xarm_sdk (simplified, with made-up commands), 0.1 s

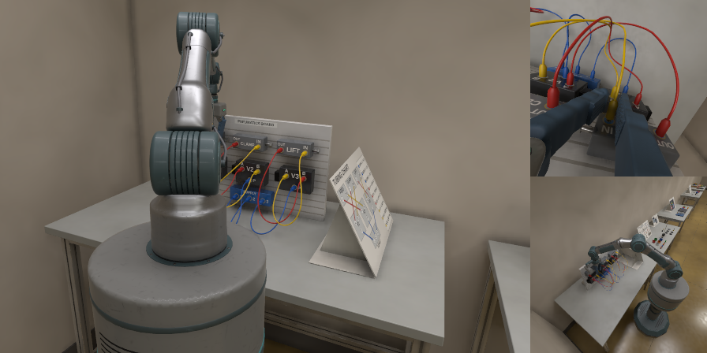R 623 362 258, 1 0 -100, -8 100 0, 18. Base. Camera -542 -455 593, 85 43 -31, 46 -89 3
arm.set_servo_cartesian([622.7, 362.1, 257.8, -179.8, 0.8, -175.6])
arm.set_gripper_position(166)
base.move(0.0, 0.0, 0.0)

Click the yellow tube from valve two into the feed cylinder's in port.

arm.set_servo_cartesian([622.7, 363.3, 250.9, -180.1, 4.6, -175.8])
